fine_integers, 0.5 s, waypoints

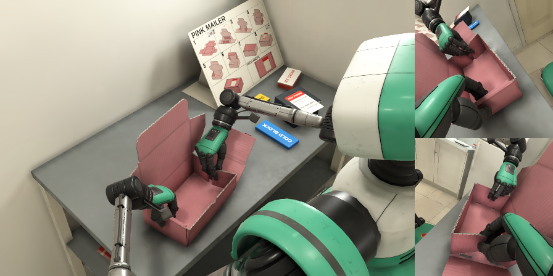R 487 -84 55, -28 12 -95, -7 99 14, 0, tips 16 46 123, 23 55 127, 5 43 120, -10 43 56, -22 42 50. L 452 133 58, -2 4 -100, -23 97 5, 3, tips 18 -39 122, 25 -57 123, 8 -57 123, -10 -43 56, -22 -42 51. Base. Camera -145 510 983, 55 -49 -67, -66 -75 0
48694,-8448,5532,1232,-28586,-1943,0,1638,4583,12255,2299,5539,12655,518,4319,11962,-1005,4264,5581,-2161,4194,5021,45171,13335,5783,3674,-31059,-707,271,1750,-3921,12233,2500,-5685,12296,795,-5698,12257,-976,-4326,5609,-2167,-4150,5118,0,0,0

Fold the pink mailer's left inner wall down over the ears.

48528,-8683,4733,1179,-28381,-1827,0,2036,6283,11454,1919,3400,11711,518,4019,11862,-1067,4317,5628,-2176,4196,5103,44986,13346,5406,3607,-30981,-614,0,1966,-6621,10928,2084,-4485,11799,527,-4372,11546,-991,-4333,5616,-2121,-4150,5116,-2,13,6
